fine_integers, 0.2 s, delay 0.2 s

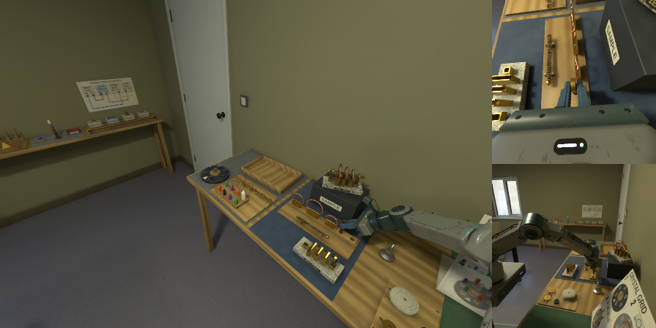R 688 211 76, 10 68 -73, 99 -16 -1, 11. Base. Camera -6 206 728, 66 53 -53, 62 -78 0
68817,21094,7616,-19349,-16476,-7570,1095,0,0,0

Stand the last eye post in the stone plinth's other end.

64664,22920,13013,-21274,-14650,-8348,0,0,0,2
